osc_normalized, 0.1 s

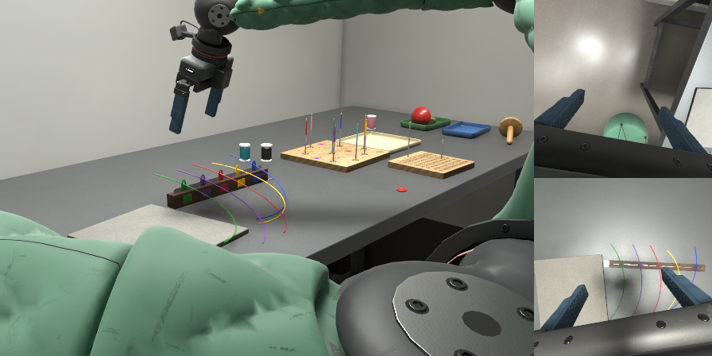R 882 -242 176, 34 3 -94, 32 -94 9, 110. L 876 236 168, 0 0 -100, 0 -100 0, 110. Camera -42 476 398, 69 -67 -28, -70 -72 1

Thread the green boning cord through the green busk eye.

done
